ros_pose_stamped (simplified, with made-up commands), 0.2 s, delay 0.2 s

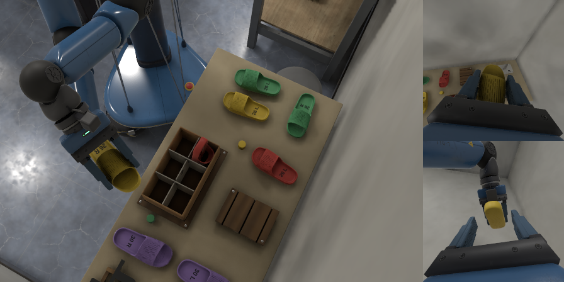R 667 -131 480, 39 23 89, 51 -86 0, 76. L 767 -74 556, 68 40 -61, 51 -86 0, 56. Base. Camera 1005 59 1367, -31 7 -95, 21 98 0
right_pose: {position: {x: 0.6670, y: -0.1313, z: 0.4802}, orientation: {x: -0.222, y: -0.061, z: -0.938, w: 0.258}}
right_gripper: {position: 0.0760}
left_pose: {position: {x: 0.7668, y: -0.0744, z: 0.5564}, orientation: {x: -0.865, y: -0.237, z: -0.427, w: 0.115}}
left_gripper: {position: 0.0562}
base: {forward: 0.0000, left: 0.0000, turn_left: 0.000}

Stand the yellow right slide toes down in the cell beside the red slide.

right_pose: {position: {x: 0.6696, y: -0.1298, z: 0.4867}, orientation: {x: -0.222, y: -0.061, z: -0.938, w: 0.259}}
left_pose: {position: {x: 0.7666, y: -0.0746, z: 0.5563}, orientation: {x: -0.865, y: -0.237, z: -0.427, w: 0.115}}
left_gripper: {position: 0.0536}
base: {forward: 0.0001, left: -0.0001, turn_left: 0.000}
